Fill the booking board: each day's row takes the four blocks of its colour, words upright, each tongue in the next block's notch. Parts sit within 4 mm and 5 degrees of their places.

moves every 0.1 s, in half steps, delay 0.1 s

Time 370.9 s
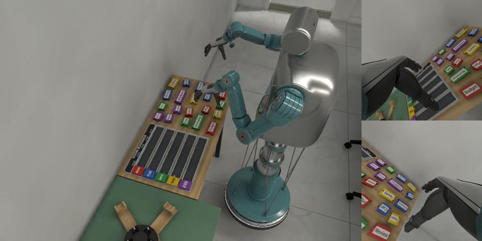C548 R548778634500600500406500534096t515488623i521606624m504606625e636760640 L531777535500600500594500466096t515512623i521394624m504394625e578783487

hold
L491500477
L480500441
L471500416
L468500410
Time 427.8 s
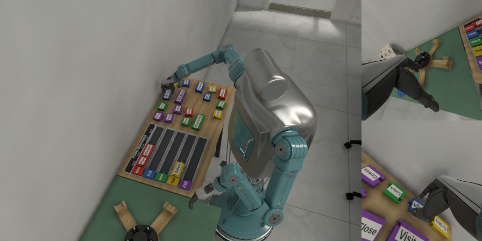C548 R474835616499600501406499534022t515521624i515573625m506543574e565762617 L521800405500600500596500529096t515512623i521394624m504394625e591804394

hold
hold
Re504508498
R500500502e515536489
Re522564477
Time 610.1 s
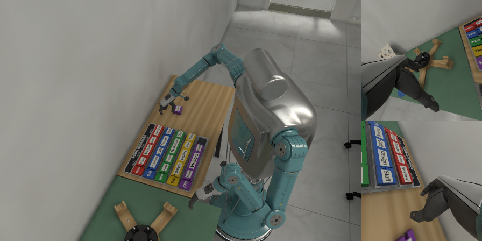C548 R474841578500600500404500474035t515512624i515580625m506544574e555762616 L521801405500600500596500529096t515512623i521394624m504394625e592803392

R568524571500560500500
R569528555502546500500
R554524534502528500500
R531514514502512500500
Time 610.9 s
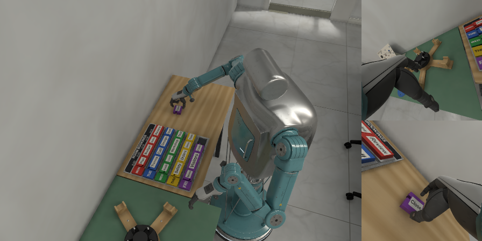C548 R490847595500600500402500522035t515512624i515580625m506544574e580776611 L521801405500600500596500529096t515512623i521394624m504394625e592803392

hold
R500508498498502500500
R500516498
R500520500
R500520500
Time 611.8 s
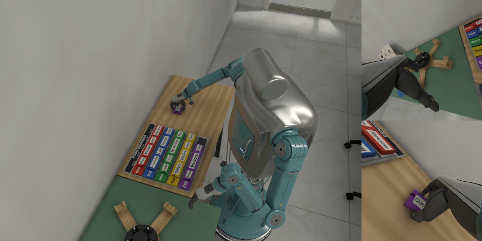C548 R490852594500600500403500523035t515512624i515580625m506544574e580779609 L521801405500600500596500529096t515512623i521394624m504394625e592803392

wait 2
Rt500505500i500495500
hold
Rt500505500i500495500
Rt500502500i500498500
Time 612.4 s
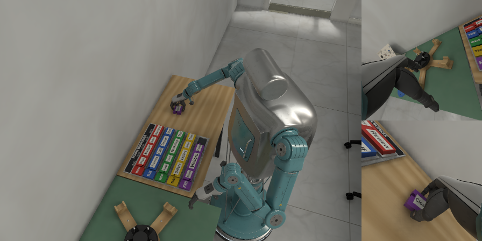C548 R490853594500600500403500523031t515515624i515578625m506544574e580780609 L521801405500600500596500529096t515512623i521394624m504394625e592803392

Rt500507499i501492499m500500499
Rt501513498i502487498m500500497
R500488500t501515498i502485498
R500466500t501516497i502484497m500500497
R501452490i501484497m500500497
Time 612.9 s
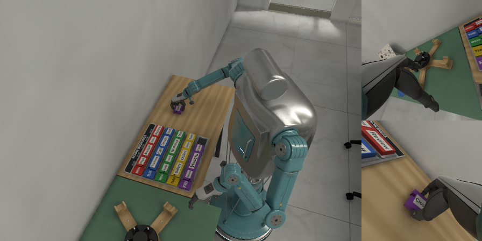C548 R490851594500600500403500523029t515516624i516576625m506544571e580779609 L521801405500600500596500529096t515512623i521394624m504394625e592803392

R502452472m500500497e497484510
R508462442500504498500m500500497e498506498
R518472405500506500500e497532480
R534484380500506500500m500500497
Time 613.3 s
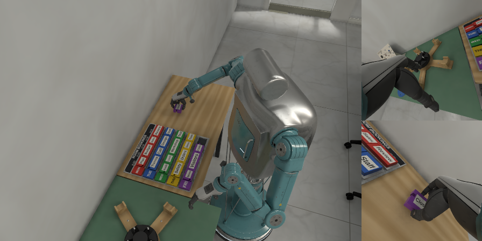C548 R491842586500600500403500524029t515517624i515576625m506544567e580777610 L521801405500600500596500529096t515512623i521394624m504394625e592803392

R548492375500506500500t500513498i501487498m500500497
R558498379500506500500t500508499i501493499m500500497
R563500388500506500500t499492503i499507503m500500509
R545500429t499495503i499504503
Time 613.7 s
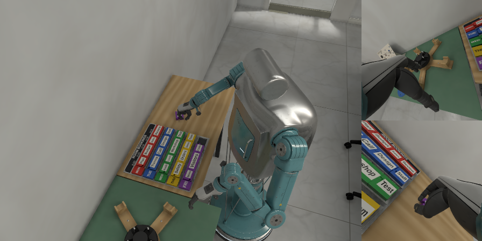C548 R501840560500600500404500529002t516534622i517558622m506544564e582789601 L521801405500600500596500529096t515512623i521394624m504394625e592803392

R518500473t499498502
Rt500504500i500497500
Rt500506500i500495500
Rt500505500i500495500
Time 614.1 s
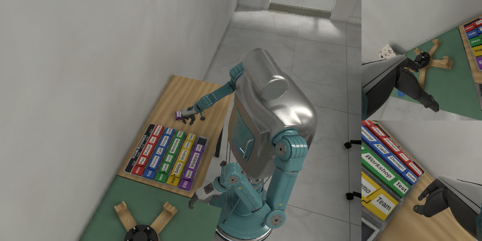C548 R505840554500600500405500530007t515531624i516562625m506544574e584794595 L521801406500600500596500529096t515512623i521394624m504394625e592803392

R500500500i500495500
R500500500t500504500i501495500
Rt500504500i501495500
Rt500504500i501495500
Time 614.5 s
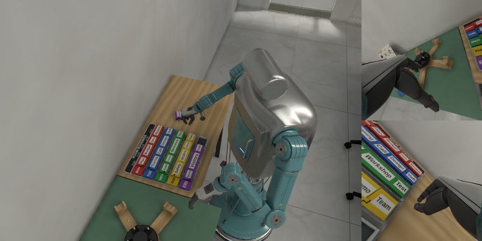C548 R505840554500600500404500530000t515536624i516556626m506544574e584794596 L521801405500600500596500529096t515512623i521394624m504394625e592803392

Rt500499500i500499500
R493500514500494500500t500492500i499510499
R484502533500488500500t499486500i498517499
R472502560500476500500t500483500i499520500
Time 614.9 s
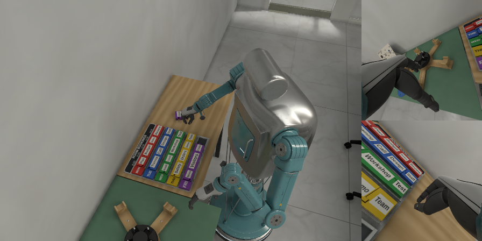C548 R504840556500600500404500527002t515534624i516558625m506544574e584793597 L521801405500600500596500529096t515512623i521394624m504394625e592803392

R463504580500468500500t500482500i499520500
R456512591500462500500t500487500
R456524591500462500500e464410558
R463528574500470502500i500502500e461428542
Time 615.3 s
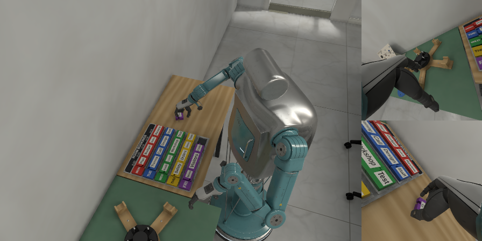C548 R497843572501600500400501504032t515515624i515580625m506544574e581778609 L521801405500600500596500529096t515512623i521394624m504394625e592803392

R473526552500480502500e466456524
R486516527500490500500e481480511
R495506510500496500500
hold
